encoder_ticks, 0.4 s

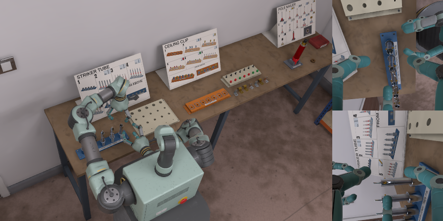R joints 50 31 -108 128 5 -132 -5, 468 -110 110, 99 0 -12, -11 50 -86, 64, tips 0 -40 147, 35 20 147, -35 20 147. L joints 102 -1 -103 71 -105 98 -118, 527 -69 203, 0 0 -100, -92 -38 0, 69, tips 0 45 146, 36 -21 147, -36 -20 147. Torso joints 364. Base. Camera -476 455 1687, 48 -40 -78, -52 -85 11
2614,2399,822,3506,2110,550,1994,64,0,-40,147,35,20,147,-35,20,147,3204,2038,877,2860,857,3160,710,69,0,45,146,36,-21,147,-36,-20,147,364,0,0,2048

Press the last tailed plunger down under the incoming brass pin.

2709,2526,923,3655,2414,638,1910,70,0,-44,147,38,22,147,-37,21,147,3286,2122,921,2999,875,3225,738,71,0,43,146,38,-22,146,-38,-22,146,365,0,0,2048
